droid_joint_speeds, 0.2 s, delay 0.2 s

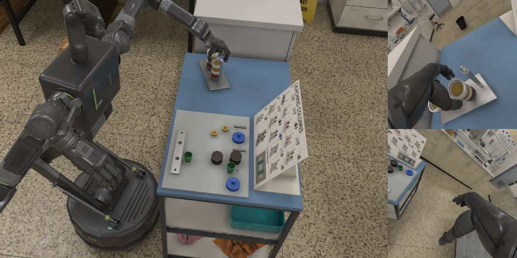R joints 121 89 -61 119 -81 107 -148, 301 -399 427, 0 0 -100, 100 0 0, 96, tips 15 -12 123, 21 106 124, 4 106 125, -13 107 122, -28 104 102. L joints 37 102 -50 107 63 -46 59, 394 571 138, 0 0 -100, -84 -54 0, 64, tips 15 -7 124, 24 -86 125, 6 -86 125, -10 -40 61, -21 -39 55. Torso joints 259. Base. Camera 708 -855 1283, -18 63 -76, 95 32 3

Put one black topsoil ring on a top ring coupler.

[0.00, 0.00, 0.00, 0.00, 0.00, 0.00, 0.00, 0.00, 0.000, 0.000, 0.000, 0.000, 0.000, 0.000, 0.000, 0.000, 0.000, 0.000, 0.000, 0.000, 0.000, 0.000, 0.000, 0.12, -0.58, 0.49, 0.23, -0.21, -0.85, 0.05, 0.37, 0.000, 0.000, 0.000, 0.000, 0.000, 0.000, 0.000, 0.000, 0.000, 0.000, 0.001, 0.006, 0.000, -0.002, 0.005, 0.000, 0.000, 0.000, 0.00]
